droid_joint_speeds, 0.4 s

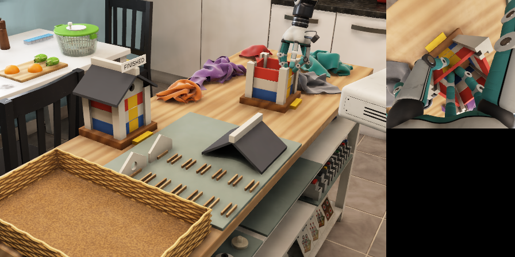R joints 26 49 81 15 61 -53, 609 -204 140, -6 28 -96, 95 31 3, 19, tips 0 -18 146, 112 -36 129, 10 14 146, -11 14 146, -112 -36 130. Torso joints 807. Base. Camera -343 1144 696, 66 -60 -45, -67 -74 1

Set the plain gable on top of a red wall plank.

[0.00, -0.11, 0.02, -0.01, 0.09, 0.03, 0.88, 0.000, 0.000, 0.000, 0.000, 0.000, 0.000, 0.000, 0.000, 0.000, 0.000, 0.000, 0.000, -0.001, 0.000, -0.003, 0.000, 0.000, 0.000, 0.000]
